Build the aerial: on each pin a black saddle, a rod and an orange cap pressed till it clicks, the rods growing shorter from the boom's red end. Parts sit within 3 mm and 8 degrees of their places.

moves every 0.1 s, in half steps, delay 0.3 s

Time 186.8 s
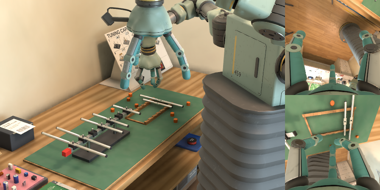C524 R515689706511598517591483538028t500462647i511507647m489507647e564610732 L506594493500600500462500592142t500582647i571459647m429459647e572559482

R546572561503448482500
R542576554501450483500
R532574541501454483500
R525566529501462486500
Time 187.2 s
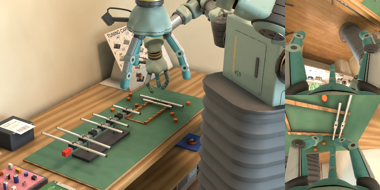C524 R521696716514597522578476558028t500462647i511507647m489507647e569607733 L506594493500600500462500592142t500582647i571459647m429459647e572559482

R514552515501472490500
R509536506500480493500
R504520502
R503510498
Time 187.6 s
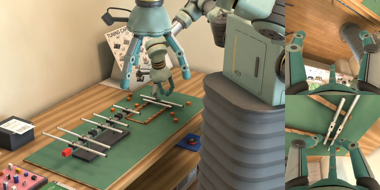C524 R527708724517595526557469576028t500462647i511507647m489507647e567608732 L506594493500600500462500592142t500582647i571459647m429459647e572559482

hold
R503500498500498500500
hold
hold
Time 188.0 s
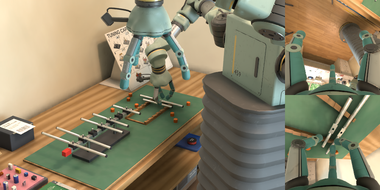C524 R527712725517595527551468580028t500462647i511507647m489507647e564609732 L506594493500600500462500592142t500582647i571459647m429459647e572559482

hold
Rt500505501i497498500m503498500
hold
Rt500506500
Rt500507500
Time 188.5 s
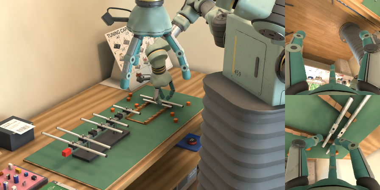C524 R527713724517595528550468580028t500462647i511507647m489507647e563609732 L506594493500600500462500592142t500582647i571459647m429459647e572559482

Rt500506499
hold
hold
Rt500501500
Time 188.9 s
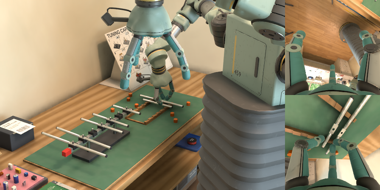C524 R527713724517595528550468580019t500469647i509505647m491506647e563609732 L506594493500600500462500592142t500582647i571459647m429459647e572559482

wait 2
R504500502
R505504504
R506510506
R504514502
R503520501e485514498
R502524499e483516499
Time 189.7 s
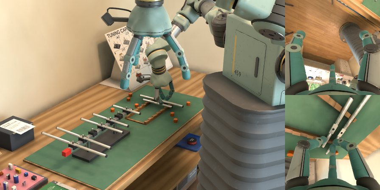C524 R528713725517595528550468580016t500473647i508505647m492505647e563609732 L506594493500600500462500592142t500582647i571459647m429459647e572559482

R501524497
R500516496
hold
hold
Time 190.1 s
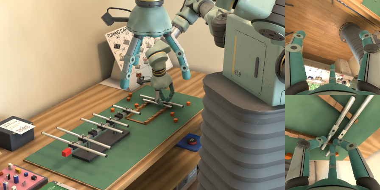C524 R528716725517595528550467580016t500473647i508505647m492505647e562610732 L506594493500600500462500592142t500582647i571459647m429459647e572559482

R501500497
hold
hold
hold
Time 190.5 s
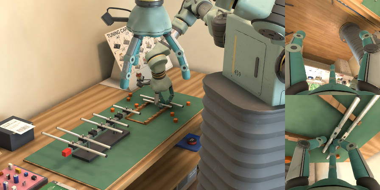C524 R528718725517595528550467580016t500473647i508505647m492505647e560611732 L506594493500600500462500592142t500582647i571459647m429459647e572559482

Rt500503502i498499500m501499500
hold
Rt500503501
Rt500506500m501499500
Rt500506499
Rt500506499
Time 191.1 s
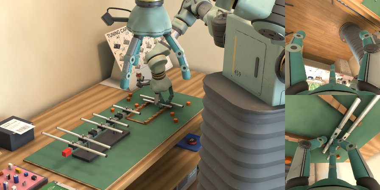C524 R527719725517595528550468580013t500475648i508505647m492505647e560611732 L506594493500600500462500592142t500582647i571459647m429459647e572559482

Rt500507498
Rt500507498i500499499m502499499
Rt500507498i500498499m502498499
Rt500508497i500496498m503496498
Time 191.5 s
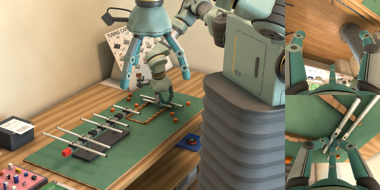C524 R527719725517595527550468580009t500481648i507505647m492505647e560611732 L506594493500600500462500592142t500582647i571459647m429459647e572559482

Rt500508497i499495498m503494498
Rt500509496i499493497m503492497
Ri497493497
hold
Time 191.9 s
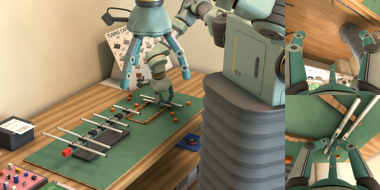C524 R527719725517595527550468580008t500484648i508506647m493506647e560611732 L506594493500600500462500592142t500582647i571459647m429459647e572559482

R502492499
R501476497
R498454492
R486432469
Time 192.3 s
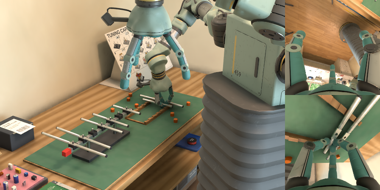C524 R527719725517595527550468580007t500483648i508505646m493505647e560611732 L506594493500600500462500592142t500582647i571459647m429459647e572559482

R470418443502500499500
R451414415503500498500
R437416393503502498500
R427424381503502498500
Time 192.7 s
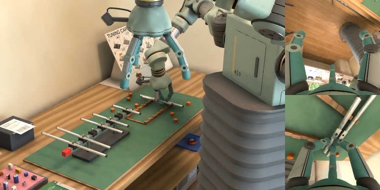C524 R527714724517595527550468580007t500483648i508505646m493505647e562610732 L506594493500600500462500592142t500582647i571459647m429459647e572559482

R425430373503502498500
R422440369505502497500
R420448366
R419460364505504497500
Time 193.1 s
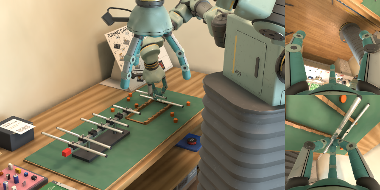C524 R518702710518594529551466579007t500483648i508505646m493505647e555610731 L506594493500600500462500592142t500582647i571459647m429459647e572559482

R417470361
R418480358503504498500e353532405
R417490361503502498500
R427498376503502498500
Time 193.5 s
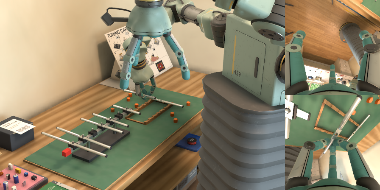C524 R506694691519593531551464578007t500483648i508505646m493505647e537615724 L506594493500600500462500592142t500582647i571459647m429459647e572559482

R439504397
R460512426
R477516455
R491514477
